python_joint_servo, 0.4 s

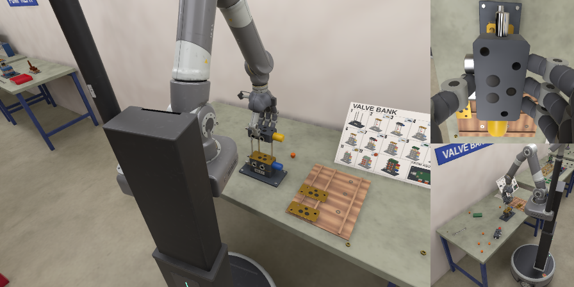R joints 7 17 -8 134 -5 32 -12, 430 -98 255, 2 -2 -100, 97 -22 3, 53, tips 0 -42 175, 30 34 178, 0 34 178, -30 35 178. Torso joints 937. Base. Camera -457 -360 860, 71 40 -59, 41 -90 -12
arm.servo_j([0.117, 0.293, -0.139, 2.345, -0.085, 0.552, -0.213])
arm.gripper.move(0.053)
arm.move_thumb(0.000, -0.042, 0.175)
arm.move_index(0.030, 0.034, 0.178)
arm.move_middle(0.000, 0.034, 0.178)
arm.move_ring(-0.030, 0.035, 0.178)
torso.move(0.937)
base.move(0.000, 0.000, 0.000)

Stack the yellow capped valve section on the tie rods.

arm.servo_j([0.143, 0.434, -0.109, 2.347, -0.009, 0.387, -0.196])
arm.gripper.move(0.038)
arm.move_thumb(0.000, -0.011, 0.167)
arm.move_index(0.030, 0.019, 0.174)
arm.move_middle(0.000, 0.018, 0.174)
arm.move_ring(-0.030, 0.018, 0.174)
